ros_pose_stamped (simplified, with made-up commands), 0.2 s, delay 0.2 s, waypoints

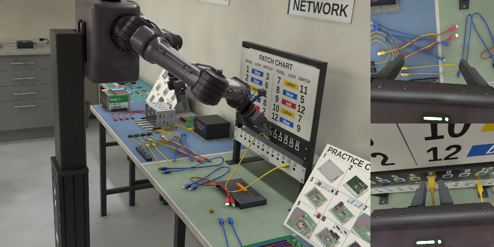R 613 -225 245, 70 0 -71, 0 -100 -1, 23. L 444 197 258, 25 -5 -97, -18 -98 0, 110. Base. Camera -387 -1567 805, 41 85 -31, 91 -42 4
right_pose: {position: {x: 0.6132, y: -0.2249, z: 0.2451}, orientation: {x: -0.926, y: 0.003, z: -0.378, w: 0.002}}
right_gripper: {position: 0.0229}
left_pose: {position: {x: 0.4440, y: 0.1974, z: 0.2583}, orientation: {x: 0.988, y: -0.088, z: 0.127, w: 0.012}}
left_gripper: {position: 0.1100}
base: {forward: 0.0000, left: 0.0000, turn_left: 0.000}

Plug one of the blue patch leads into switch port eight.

right_pose: {position: {x: 0.5877, y: -0.2244, z: 0.2604}, orientation: {x: -0.926, y: 0.001, z: -0.378, w: -0.002}}
left_pose: {position: {x: 0.4450, y: 0.1973, z: 0.2577}, orientation: {x: 0.988, y: -0.088, z: 0.124, w: 0.014}}
base: {forward: 0.0004, left: 0.0000, turn_left: 0.001}
